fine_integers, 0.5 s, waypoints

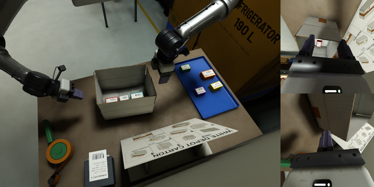R 414 -237 186, 9 66 -74, 10 74 67, 0. L 468 128 259, 0 -4 -100, 100 -9 0, 68. Base. Camera 820 -102 808, -46 18 -87, 33 94 2
41434,-23725,18619,1996,28798,11061,0,46792,12752,25947,22924,21043,-413,6809,0,0,0

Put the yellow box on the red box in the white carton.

41417,-23708,18599,1996,28805,11055,0,49536,32178,21423,22193,21816,-415,6804,4,-5,1
